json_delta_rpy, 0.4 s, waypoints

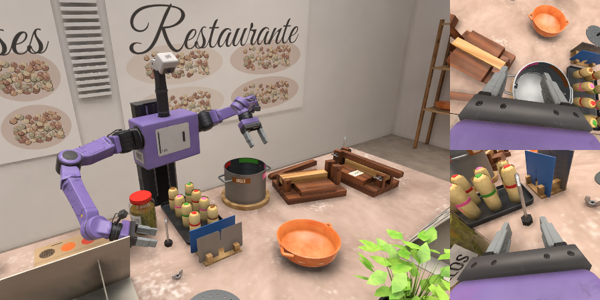R 561 -368 43, 42 82 -37, 89 -46 0, 60. L 544 209 268, 70 -10 -71, -14 -99 0, 70. Base. Camera 1458 -743 752, -72 59 -37, 64 77 -3

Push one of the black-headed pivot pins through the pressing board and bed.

{"right": {"position": {"x": 14.9, "y": 13.6, "z": -10.9}, "rotation": {"roll": -0.2, "pitch": -0.2, "yaw": 8.7}}, "left": {"position": {"x": -0.2, "y": -0.1, "z": 0.3}}}
